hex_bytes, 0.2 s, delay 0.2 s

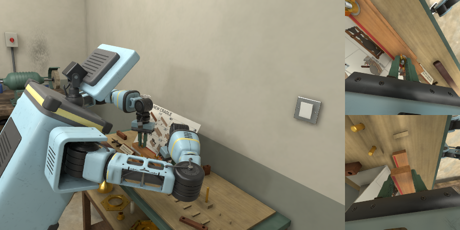R 18 596 1077, -18 95 25, -81 0 -59, 44. L -118 571 1263, 0 100 -3, -96 1 30, 16. Base. Camera 1487, 2 30 95, 100 -7 0

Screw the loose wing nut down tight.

800800800800800800B1E80C8008037F8809BCFFEF800800800
